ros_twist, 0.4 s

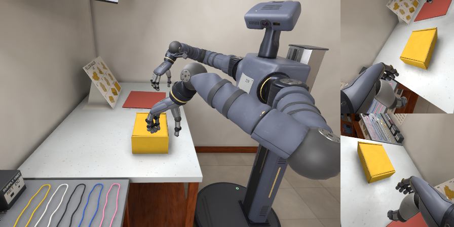R 474 -237 993, -7 -5 -100, 80 59 -9, 62, tips 15 8 125, 21 86 125, 4 85 126, -13 86 122, -28 88 110. L 465 244 993, -7 5 -100, -83 55 8, 62, tips 15 -8 124, 21 -85 125, 4 -85 125, -13 -86 122, -27 -88 109. Base. Camera 488 813 1326, -5 -90 -43, -100 4 4

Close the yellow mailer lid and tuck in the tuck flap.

finished: true
